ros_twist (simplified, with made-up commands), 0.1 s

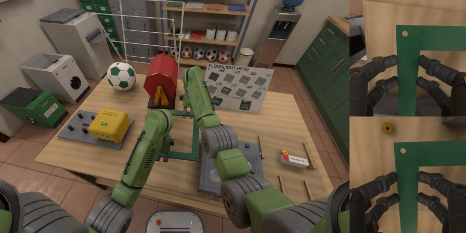R 631 -76 155, 0 0 -100, -99 12 0, 25, tips 19 -21 145, 18 21 145, -18 21 145, -18 -20 145. L 387 53 155, 0 0 -100, 99 -13 0, 25, tips 19 21 145, 18 -21 145, -18 -20 145, -18 21 145. Base. Head 0 52. Camera 110 0 785, 62 0 -79, 0 -100 0

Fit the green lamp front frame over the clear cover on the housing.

right_twist: {linear: {x: 0.000, y: 0.010, z: 0.001}, angular: {x: 0.00, y: 0.00, z: 0.00}}
right_gripper: {position: 0.010}
right_thumb: {thumb_x: 0.000, thumb_y: 0.000, thumb_z: 0.000}
right_index: {index_x: 0.000, index_y: 0.000, index_z: 0.000}
right_middle: {middle_x: 0.000, middle_y: 0.000, middle_z: 0.000}
right_ring: {ring_x: 0.000, ring_y: 0.000, ring_z: 0.000}
left_twist: {linear: {x: 0.000, y: 0.010, z: -0.001}, angular: {x: 0.00, y: 0.00, z: 0.00}}
left_gripper: {position: 0.010}
left_thumb: {thumb_x: 0.000, thumb_y: 0.000, thumb_z: 0.000}
left_index: {index_x: 0.000, index_y: 0.000, index_z: 0.000}
left_middle: {middle_x: 0.000, middle_y: 0.000, middle_z: 0.000}
left_ring: {ring_x: 0.000, ring_y: 0.000, ring_z: 0.000}
cmd_vel: {linear: {x: 0.000, y: -0.031}, angular: {z: -0.14}}
head: {pan: 0.00, tilt: 0.00}
